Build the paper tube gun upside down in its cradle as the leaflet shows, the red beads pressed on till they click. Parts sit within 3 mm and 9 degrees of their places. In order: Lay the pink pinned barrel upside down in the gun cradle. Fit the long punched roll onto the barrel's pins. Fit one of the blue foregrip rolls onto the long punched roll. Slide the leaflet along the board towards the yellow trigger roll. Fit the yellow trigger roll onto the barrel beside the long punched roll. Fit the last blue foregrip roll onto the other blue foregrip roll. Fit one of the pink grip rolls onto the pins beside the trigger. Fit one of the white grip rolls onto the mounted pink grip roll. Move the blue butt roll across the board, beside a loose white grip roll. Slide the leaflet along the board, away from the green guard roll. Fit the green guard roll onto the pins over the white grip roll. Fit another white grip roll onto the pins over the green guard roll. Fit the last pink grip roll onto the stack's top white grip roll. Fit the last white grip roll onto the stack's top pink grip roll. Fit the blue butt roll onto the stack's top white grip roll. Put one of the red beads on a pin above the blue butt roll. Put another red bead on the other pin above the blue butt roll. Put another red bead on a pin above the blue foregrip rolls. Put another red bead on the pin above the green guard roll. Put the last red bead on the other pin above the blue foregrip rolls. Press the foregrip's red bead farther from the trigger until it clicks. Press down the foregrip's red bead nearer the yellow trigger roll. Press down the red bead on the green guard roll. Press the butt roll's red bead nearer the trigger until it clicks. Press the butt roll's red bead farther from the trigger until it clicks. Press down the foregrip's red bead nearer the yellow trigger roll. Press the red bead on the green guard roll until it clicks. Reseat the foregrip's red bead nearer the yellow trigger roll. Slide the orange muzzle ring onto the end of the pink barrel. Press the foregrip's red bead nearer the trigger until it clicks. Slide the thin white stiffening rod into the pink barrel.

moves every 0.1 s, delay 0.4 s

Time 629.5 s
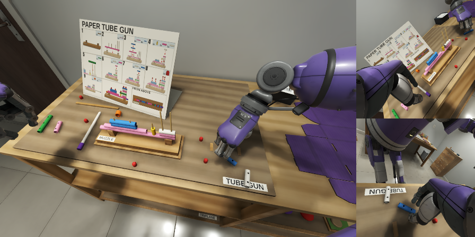C549 R538593301504600499419503441027t515526625i523568626m506568626r490541565e612525281 L416559294500600500450500413012t515472625i515434626m507457574r490460566e378512204 E485549

R504483514495528494500
R504482515495529495500
R503482515494529495500
R502483516493529495500
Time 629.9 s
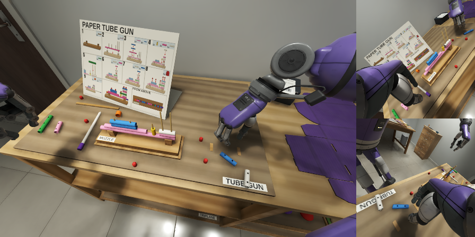C549 R540585306513599492403510477027t515526625i523568626m506568626r490541565e615523277 L416559294500600500450500413012t515472625i515434626m507457574r490460566e378512204 E485549

R500483518493529496500
R498484518493528497500
R496484519493528498500
R494485522493529499500
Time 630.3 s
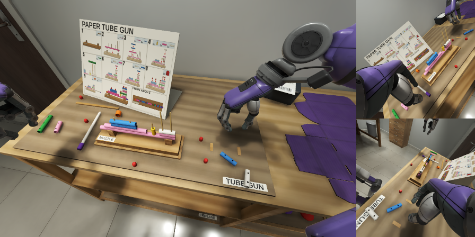C549 R541577312514597479403518516027t515526625i523568626m506568626r490541565e615522275 L416559294500600500450500413012t515472625i515434626m507457574r490460566e378512204 E485549

R490486524492529499500
R485487526492528500500
R479488529493529501500
R475489531493529502500
